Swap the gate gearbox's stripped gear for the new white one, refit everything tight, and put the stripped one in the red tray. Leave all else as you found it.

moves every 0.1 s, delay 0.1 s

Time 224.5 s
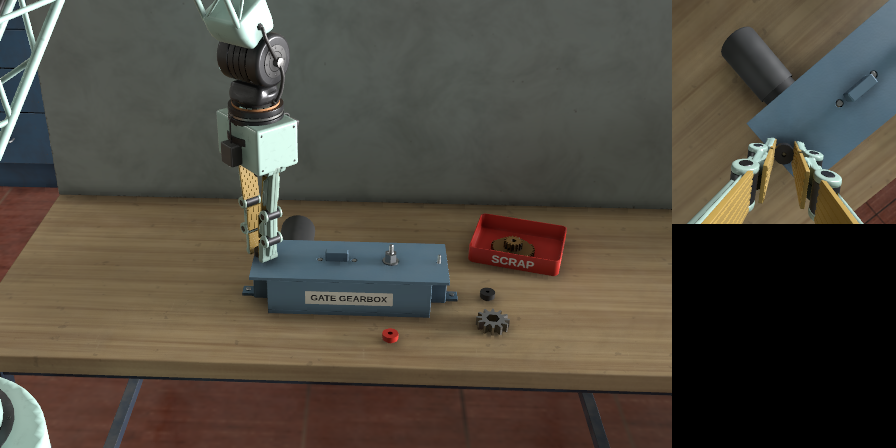C530 R469698571500600500559500419024e434512521

R500501500500531500490
R500501500500538500500
R500501500500541500500
R500501500500542500500
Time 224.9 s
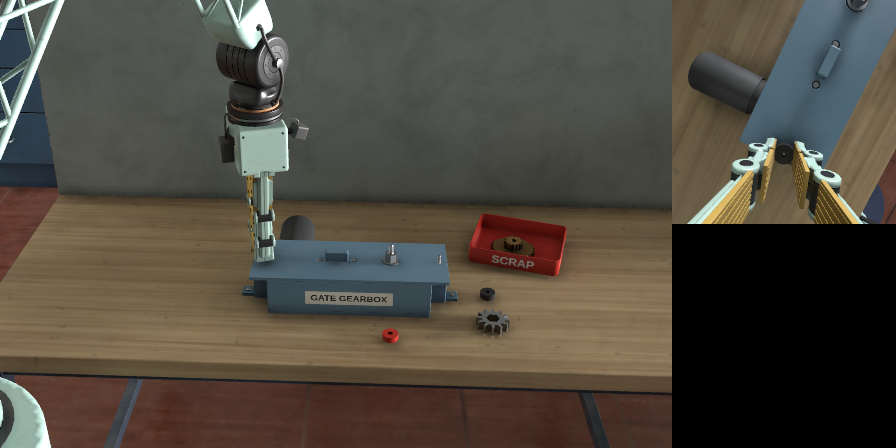C530 R469698571500600500511500401024e434512521

R500501500500542500500
R500501500500542500500
R500501500500541500500
R500501500500541500500
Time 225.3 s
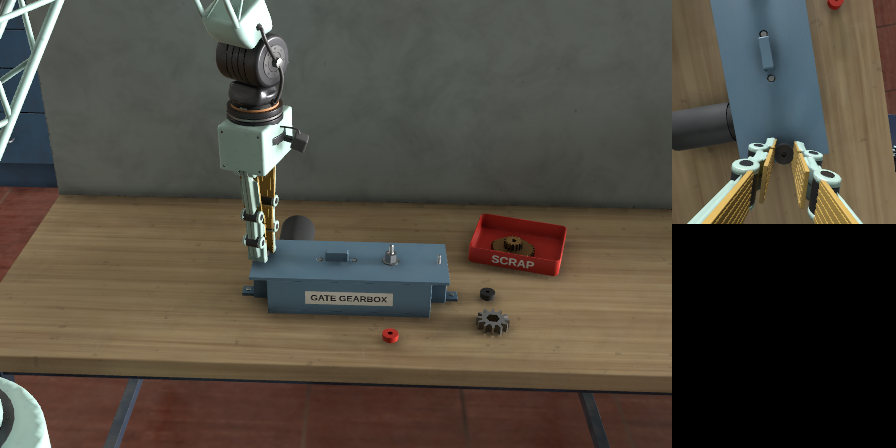C530 R469698570500600500452500412024e434512522

R500501500500542500500
R500501500500542500500
R500501500500542500500
R500501500501541500500
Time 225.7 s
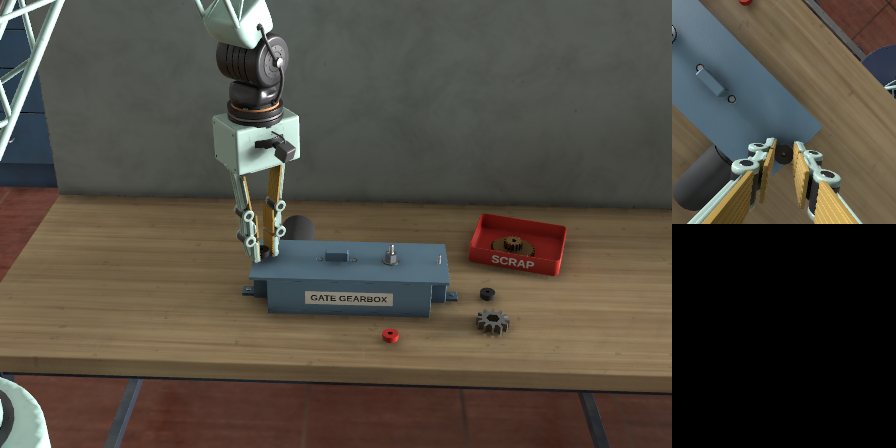C530 R469698570500600500407500463024e433512522

R500501500501541500500
R500501500500541500500
R500501501500542500500
R500501500500542500500
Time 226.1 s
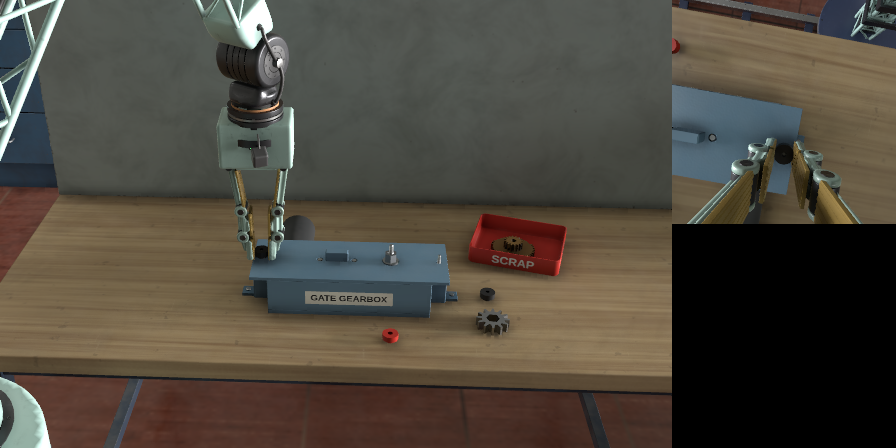C530 R469698570500600500403500523024e434512522

R500501500500542500500
R500501500501542500500
R500501500500541500500
R501501500500541500500
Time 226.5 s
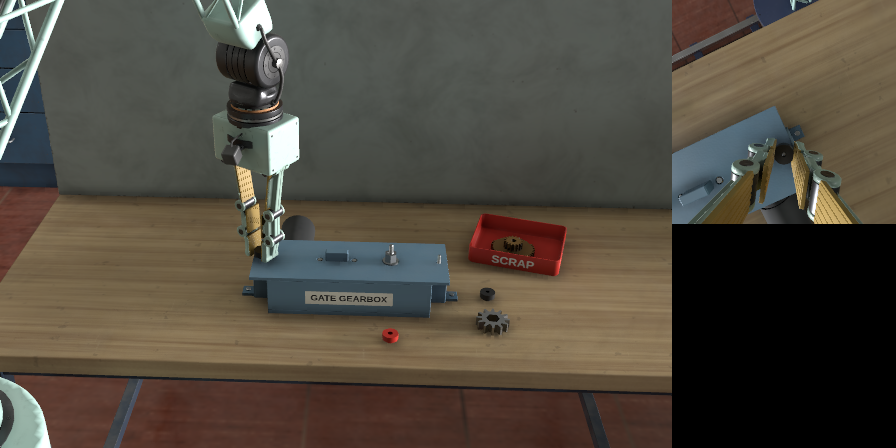C530 R469698570500600500428500570024e434512522

R501501500500542500500
R501501500500542500500
R501501500500542500500
R501501500501542500500
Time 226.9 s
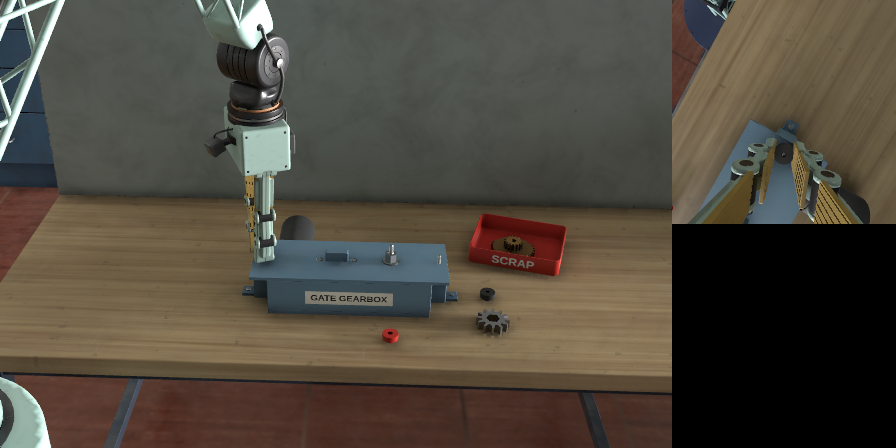C530 R469698570500600500482500598024e434512522

R501501500500542500500
R501501500500541500500
R501501500500541500500
R501501500500542500500
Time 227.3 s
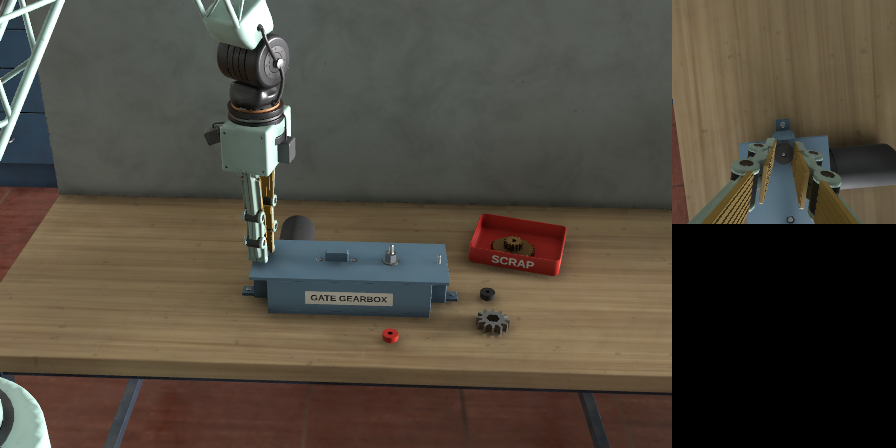C530 R469698571500600500541500591024e434512522

R501501500500542499500
R501501500500541499500
R501501500500541500500
R501501499501542500500
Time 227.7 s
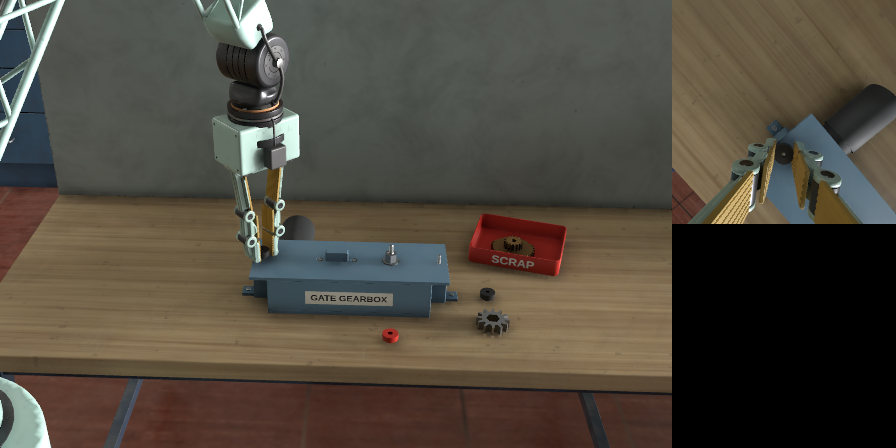C530 R469698571500600500586500551024e434512522

R501501499500542499500
R500501499500542500500
R500501500500542500500
R500501499500539500500
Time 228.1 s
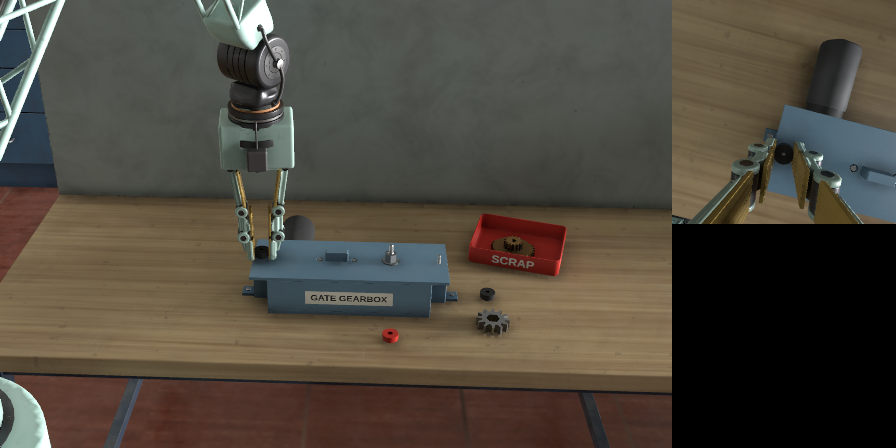C530 R469698571500600500599500484024e434512522

R500501499500532500500
R500500499500523500510
R500500499500511500500
R500500499500503500500
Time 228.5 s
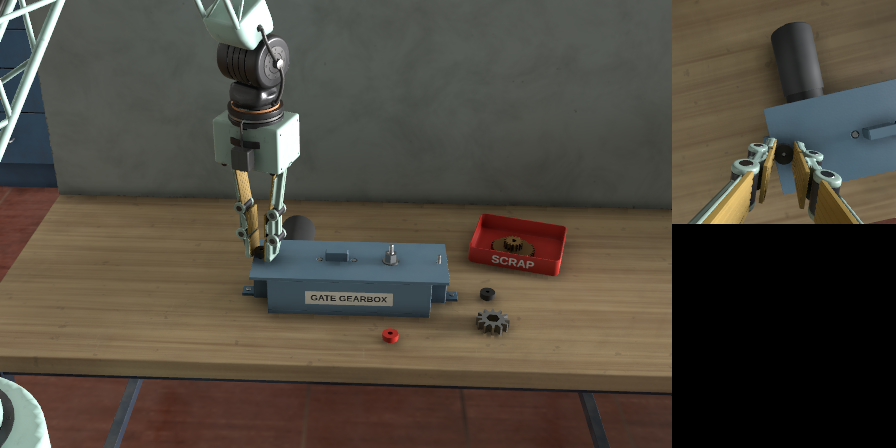C530 R469699570500600500591500458034e434512521

R500500500
hold
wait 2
R500500500500491500500
R500500500500480500500
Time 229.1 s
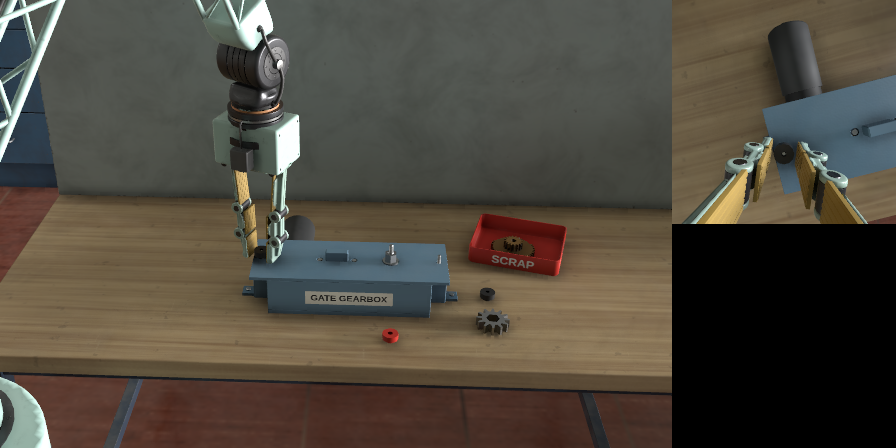C530 R469699570500600500591500459034e434512522

R500500500500469500500
R500500500500461500500
R500500500500458500500
R500500500500458500500
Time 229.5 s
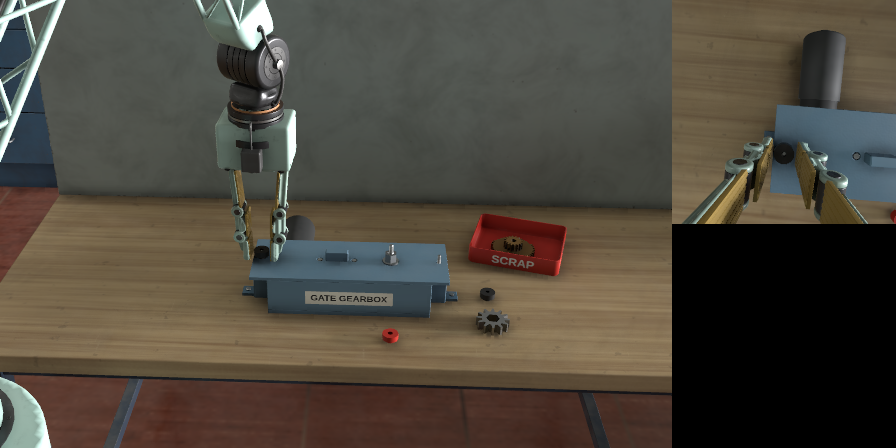C530 R469699570500600500600500506034e434512522

R500500500500458500500
R500500500500457500500
R500500500500457500500
R500500500500458500500
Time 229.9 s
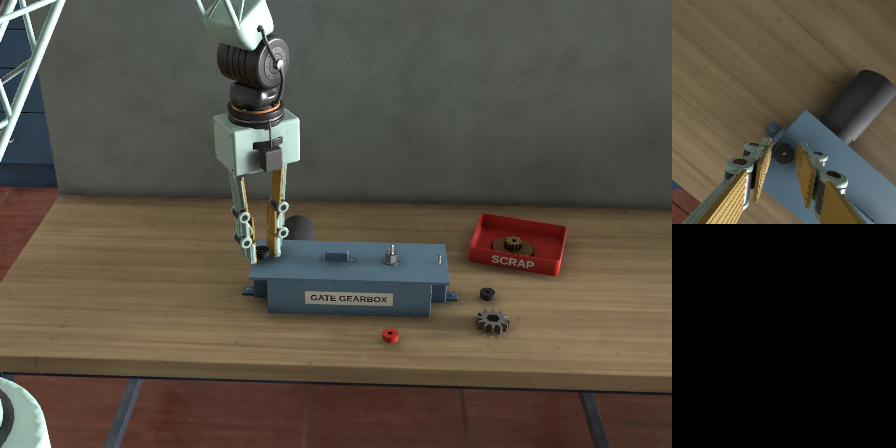C530 R469699570500600500572500569034e434512522

R500500500500458500500
R500500500500458500500
R500500500500458500500
R500500500500457500500
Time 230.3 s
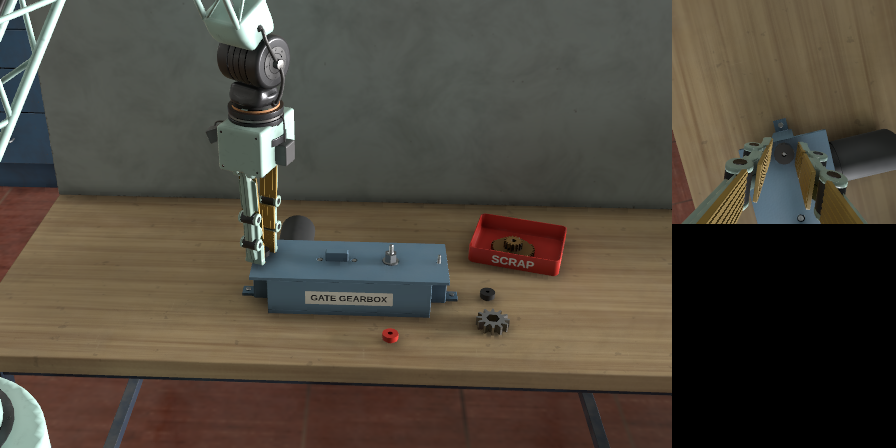C530 R469699570500600500526500596034e434512522

R500499500500457500500
R500499500500458500500
R500500500500458500500
R500501500500458500500
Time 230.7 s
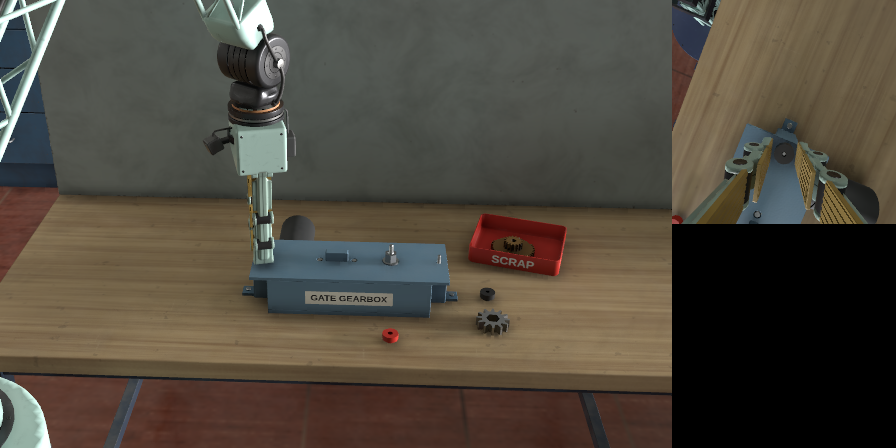C530 R469698570500600500465500594034e434512522

R500500500500457500500
R500500500500458500500
R500500500500458500500
R500500500500458500500
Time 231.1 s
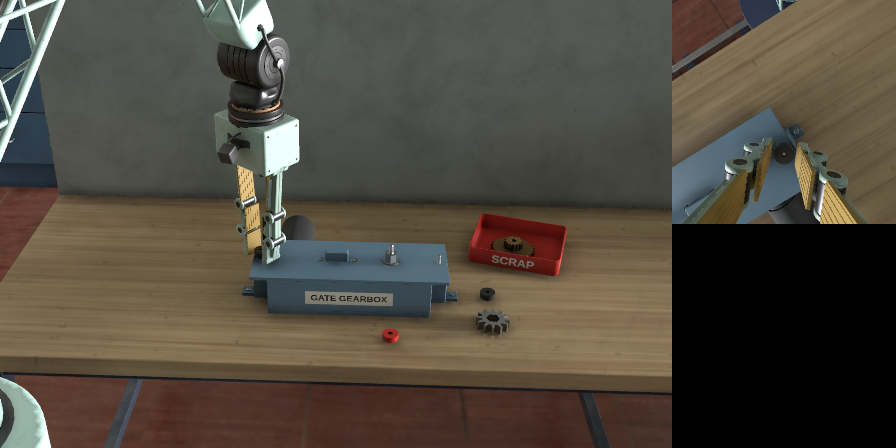C530 R469698570500600500417500555034e434512522

R500499500500457500500
R500500500500457500500
R500500500500458500500
R500500500500458500500
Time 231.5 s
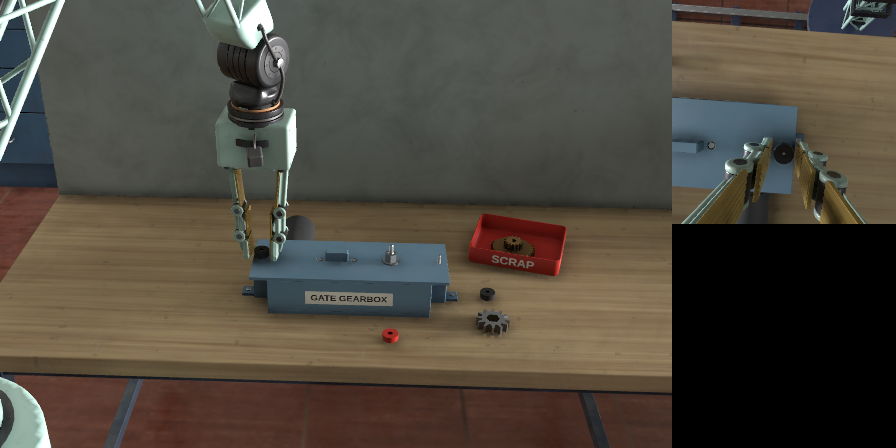C530 R469698570500600500400500496034e434512522

R500500500500458500500
R500500500500458500500
R500500500500458500500
R500500500500458500500
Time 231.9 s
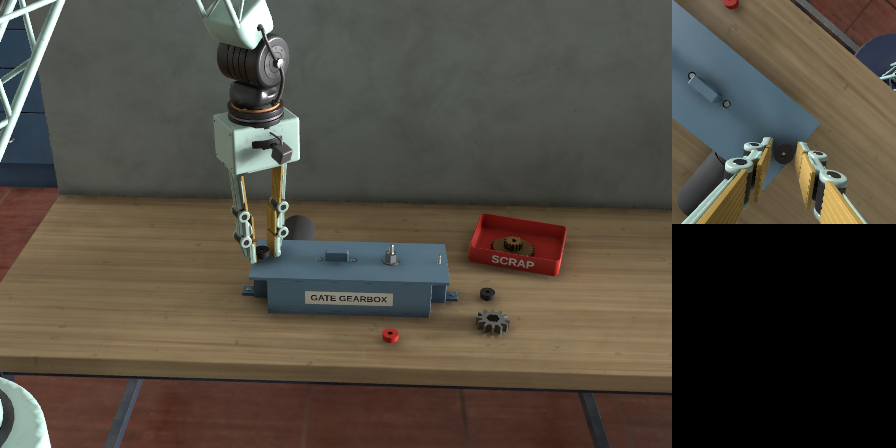C530 R469698570500600500421500438034e434512522

R501500500500457500500
R500500500500457500500
R500500500500458500500
R500500500500458500500
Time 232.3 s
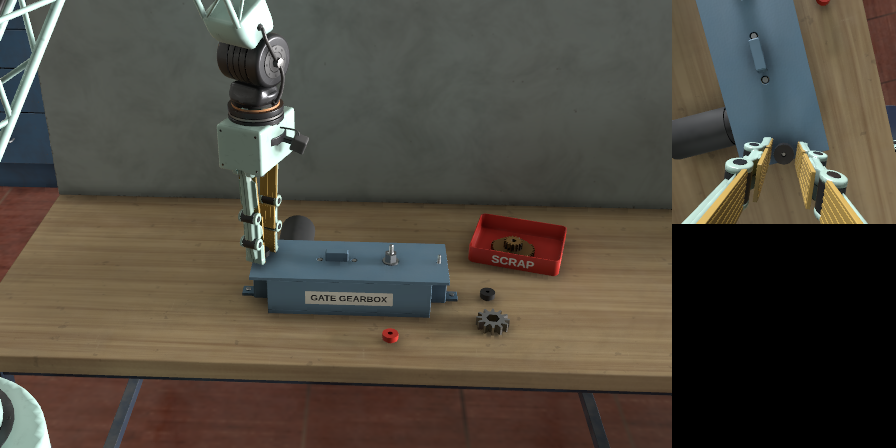C530 R469698570500600500480500402034e434512522

R500500500500458500500
R500500500500459500500
R500500500500465500500
R500500500500474500500
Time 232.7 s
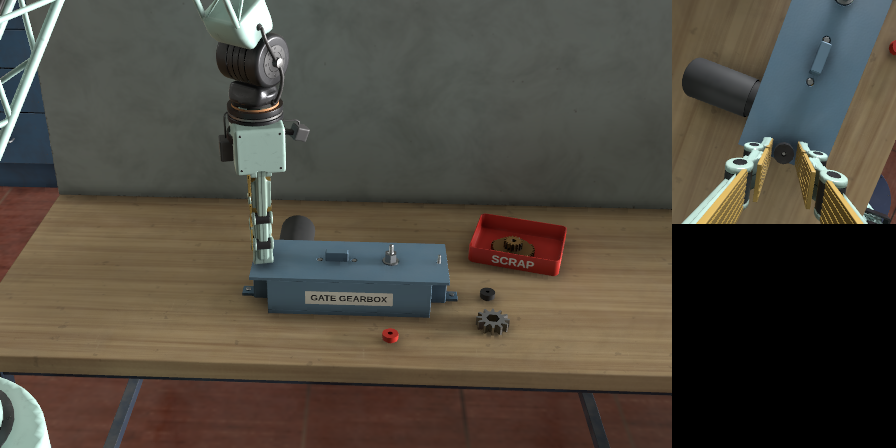C530 R469698571500600500532500405034e434512522

R500500500500486500500
R500500500
hold
R500500500500500500484
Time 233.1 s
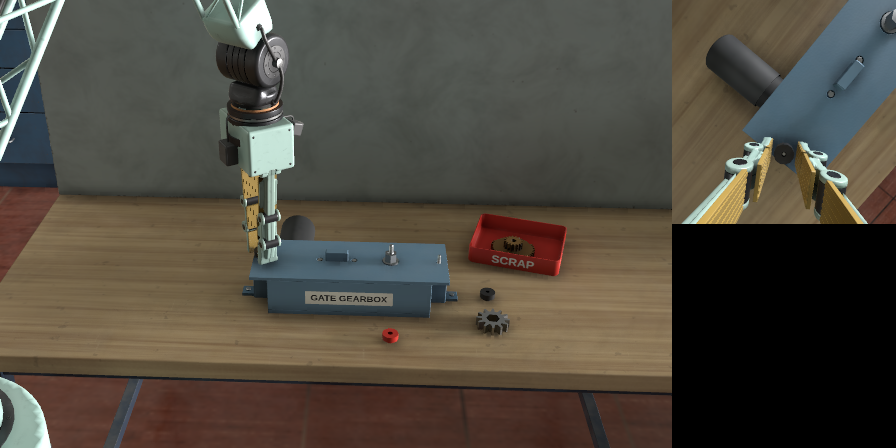C530 R469698570500600500549500413034e434512522

hold
R500500500
hold
hold
hold
